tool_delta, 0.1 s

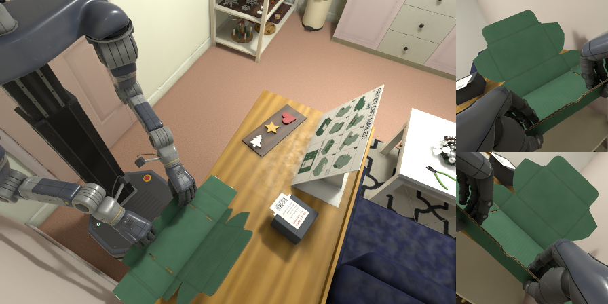R -231 893 240, 16 98 -8, 89 -18 -43, 0, tips 15 39 124, 20 54 125, 4 52 125, -13 49 122, -27 49 109. L -146 889 357, -6 93 -37, -71 22 67, 13, tips 15 -31 124, 21 -59 126, 4 -60 126, -12 -61 122, -28 -63 109. Base. Camera 933, 3 84 54, 100 -3 0

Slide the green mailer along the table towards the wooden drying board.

R500500500t502519492i499488495m500496498r500498499l500500500 L500499500500500500491t500496500i500506500m500506500r500505500l500505500 B500500500
